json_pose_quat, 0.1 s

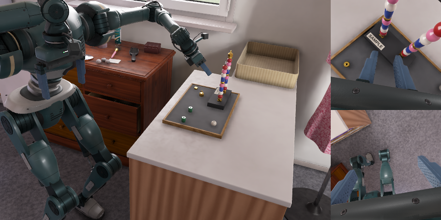R 363 -205 302, 0 0 -100, 0 -100 0, 110. L 474 469 153, 46 46 -76, 72 -70 1, 29. Base. Camera 991 -664 685, -46 72 -52, 82 56 5
{"right": {"position": [0.363, -0.205, 0.302], "rotation": [0.000, -1.000, 0.000, 0.000], "gripper": 0.110}, "left": {"position": [0.474, 0.469, 0.153], "rotation": [0.131, -0.864, -0.367, -0.320], "gripper": 0.029}, "base": [0.000, 0.000, 0.000]}

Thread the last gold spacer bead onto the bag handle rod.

{"left": {"position": [0.443, 0.490, 0.119], "rotation": [0.131, -0.864, -0.368, -0.318]}}
